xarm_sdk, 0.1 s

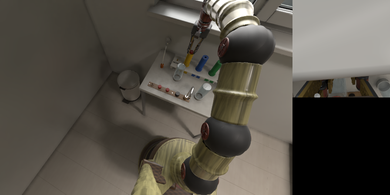R 740 112 897, 0 -1 -100, -18 -98 0, 24. Base. Camera 37 211 1500, 41 13 -90, 31 -95 0
arm.set_servo_cartesian([739.7, 112.3, 897.0, 179.7, -0.3, -10.2])
arm.set_gripper_position(151)
base.move(0.0, 0.0, 0.0)

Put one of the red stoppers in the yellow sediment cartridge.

arm.set_servo_cartesian([739.1, 112.4, 895.2, 179.8, -0.1, -10.2])
arm.set_gripper_position(281)
